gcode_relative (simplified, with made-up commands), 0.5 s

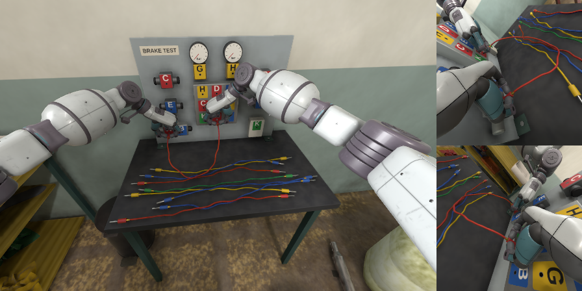R 946 -30 140, 26 0 -97, -3 100 -1, 0, tips 24 43 133, 27 71 135, 9 56 78. L 934 195 85, 23 2 -97, -8 100 0, 0, tips 25 -42 133, 27 -70 136, 9 -56 79. Base. Head -3 38. Camera 254 -4 557, 79 -3 -62, -4 -100 0

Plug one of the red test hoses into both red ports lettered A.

T1 G91 G1 X8.0 Y0.4 Z1.3 A0.2 B1.1 C0.1 S0.5
T1 M100 (thumb) 0.5 3.0 -1.6
T1 M100 (index) 0.9 -3.1 -2.1
T2 G91 G1 X2.5 Y0.8 Z0.0 A0.0 B0.0 C0.0 S0.0
T2 M100 (thumb) 0.0 -5.9 -2.6
T2 M100 (index) 1.1 5.3 -3.8
M100 (base) -0.3 -0.1 0.0
